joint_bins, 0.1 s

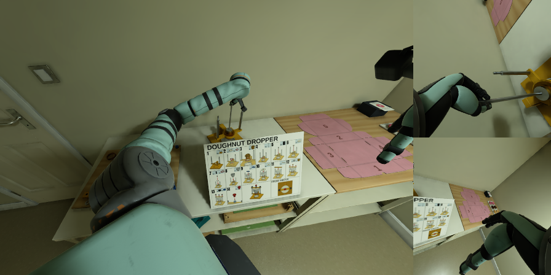R joints 137 46 -91 107 -110 92 -117, 405 10 482, 0 0 -100, 100 0 0, 81, tips 13 -10 103, 18 89 104, 3 90 105. L joints 42 62 -20 92 58 -105 47, 554 497 292, -6 57 -82, -99 -14 -3, 1, tips 12 -31 104, 18 -45 106, 3 -44 105. Torso joints 321. Base. Head 52 41. Camera 72 68 656, 42 59 -69, 79 -61 -4

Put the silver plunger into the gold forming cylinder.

128 128 128 128 128 128 128 255 128 128 128 128 128 128 128 128 128 128 128 128 129 128 127 129 0 128 128 128 128 128 128 128 128 128 128 128 128 128 128 128
